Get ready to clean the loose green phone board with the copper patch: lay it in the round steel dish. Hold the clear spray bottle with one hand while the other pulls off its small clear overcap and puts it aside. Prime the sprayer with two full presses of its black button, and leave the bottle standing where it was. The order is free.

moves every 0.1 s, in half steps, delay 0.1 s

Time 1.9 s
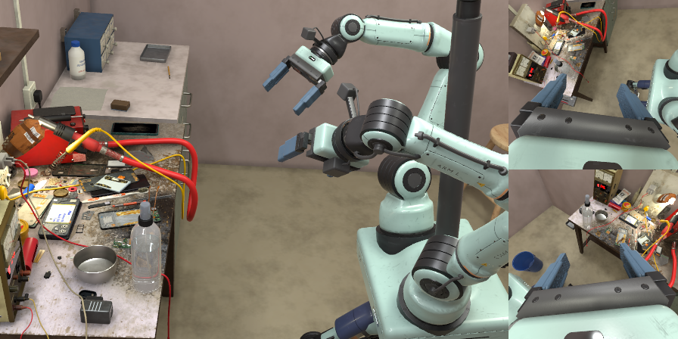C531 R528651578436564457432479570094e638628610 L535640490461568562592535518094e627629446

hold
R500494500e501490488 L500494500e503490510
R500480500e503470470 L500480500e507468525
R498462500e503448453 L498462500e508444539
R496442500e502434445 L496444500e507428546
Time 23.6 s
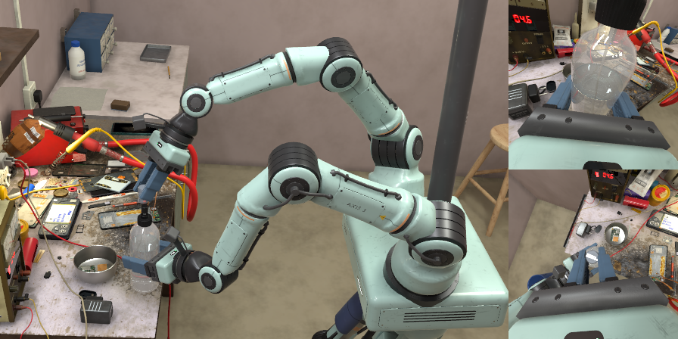C531 R454683522455584471446500584021e551616553 L451726522418525552554500584066e530643485

R454558595500512500500
R457588587500518500500 L502500500
R466612574500522500500
R467622568500524502500
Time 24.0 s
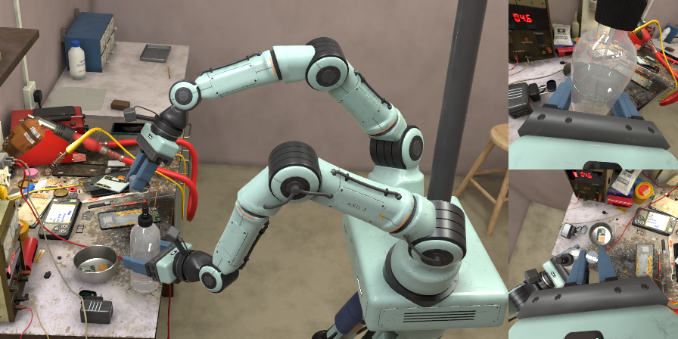C531 R447692536454585474451500587021e544621557 L451726522419526552554500584066e530643485

R470626563500524502500
R472628563500524500500
R472626561500524500500
R474624559500522500500
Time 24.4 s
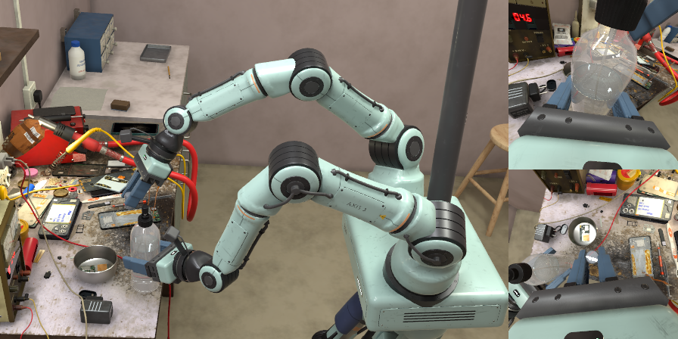C531 R442712546450584480463500593021e537629559 L451726522419526552554500584066e530643485

R479620548500518500500
R484616538500514500500
R490608523
R495596513
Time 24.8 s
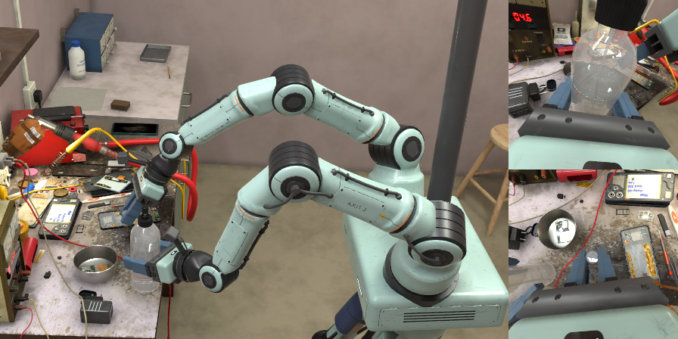C531 R438729553449585485472501596021e531638561 L451726522419527552554500584066e530643485

R498576504
R502554502
R502532502
hold
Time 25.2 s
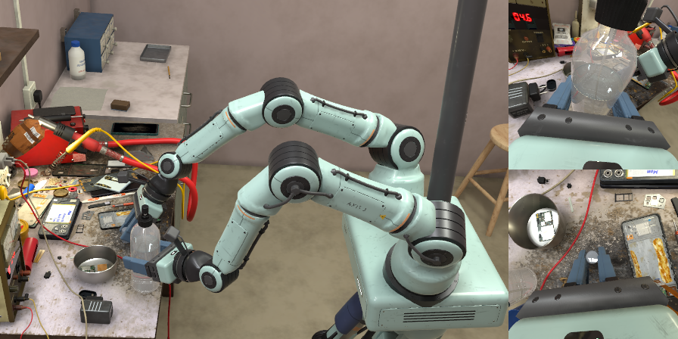C531 R438743555449585486474500596021e526647563 L451726522419527552554500584066e530643485

hold
hold
R500502500500500500523
hold
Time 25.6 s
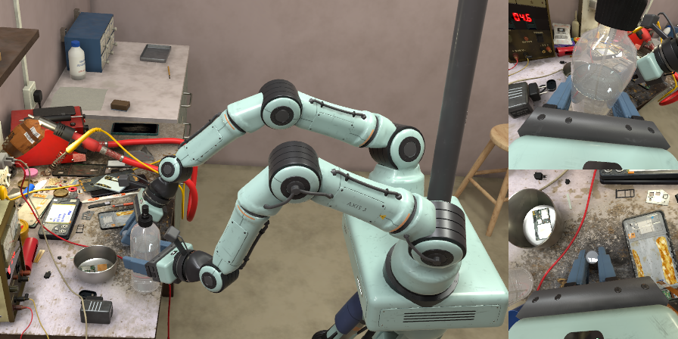C531 R438744555448584486474500596021e526647563 L451726522419526552554500584066e530643485

hold
hold
R500502500
hold
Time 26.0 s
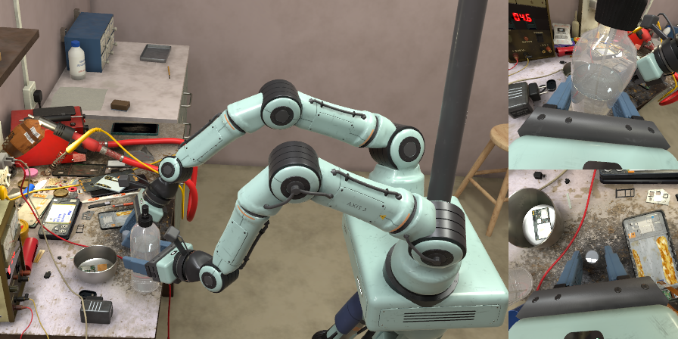C531 R438744555448584486474500596044e526647564 L451726522419526552554500584066e530643485

hold
hold
R500472500
R500444498
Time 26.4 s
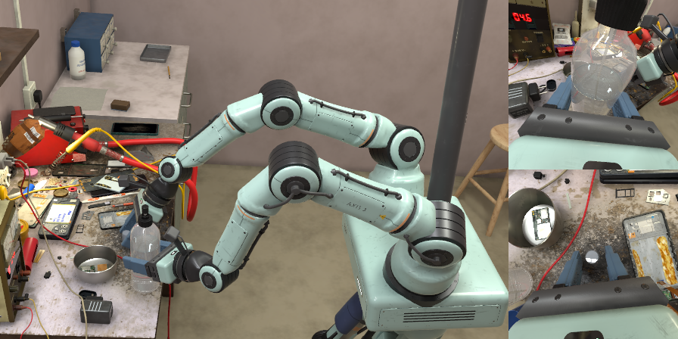C531 R438744555448584486474500596044e526647563 L451726522419526552554500584066e530643485

R501410494
R507390489502498500460
R510376479500496500460
R515368468500492500476
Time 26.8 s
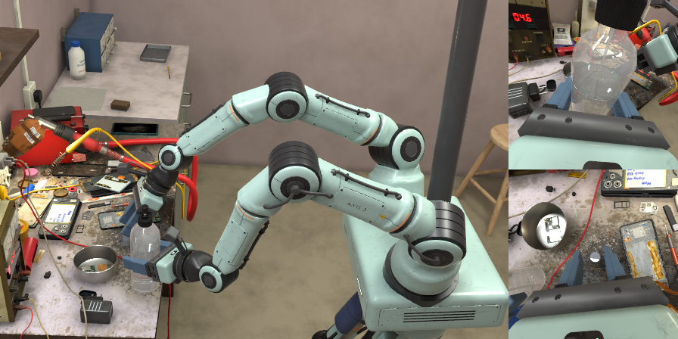C531 R438730554448584485473500596009e532637560 L451726522419526552554500584066e530643485

R518366460500492500500
R520366456500490500500
R520366456500490500500
R519364454500490500500
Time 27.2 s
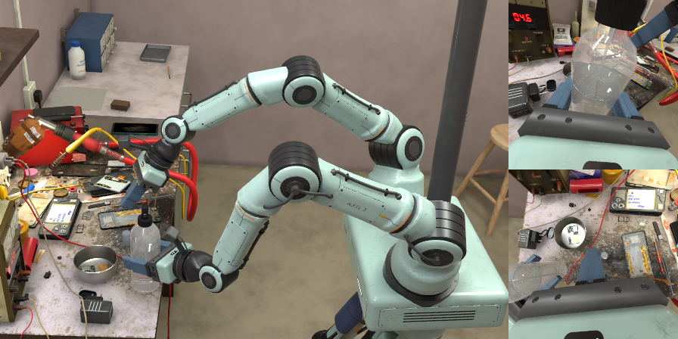C531 R441712548449584483469500595000e538629557 L451726522419526552554500584066e530643485

R521364452500488500500
R524372445502488498500
R529398433502484498500
R536428418500484500500
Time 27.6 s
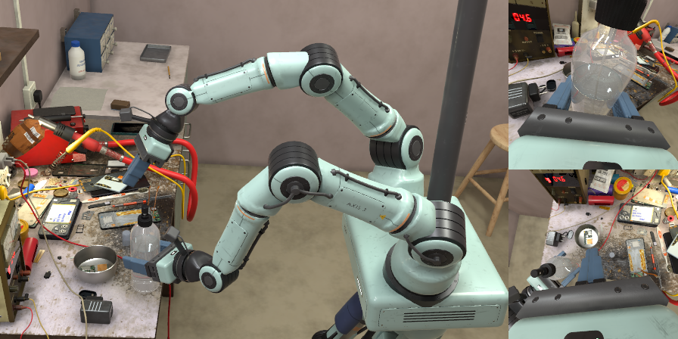C531 R444688540450584480462500593000e547619554 L451726522419526552554500584066e530643485

R540470405500486500500
R542502401500490500500
R539518407
R532520420500496500500
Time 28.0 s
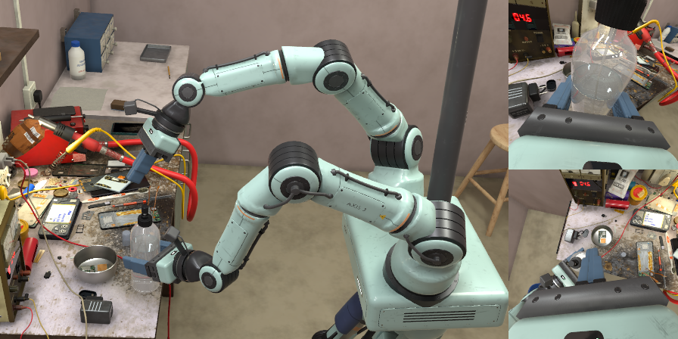C531 R451683525452585476456500590000e552617548 L451726522419526552554500584066e530643485

R523514447
hold
R505502489
hold
